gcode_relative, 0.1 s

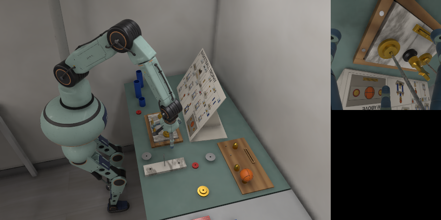R 383 -201 73, 0 36 -93, 0 93 36, 142, tips 0 -82 147, 71 41 147, -71 41 147. Base. Camera 213 -1072 1010, 14 74 -66, 97 -22 -4

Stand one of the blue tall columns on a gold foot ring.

G91 G1 X-0.1 Y-1.4 Z4.0
M100 (thumb) 0.0 6.6 -0.2
M100 (index) -5.3 -3.3 0.1
M100 (middle) 5.2 -2.8 0.1
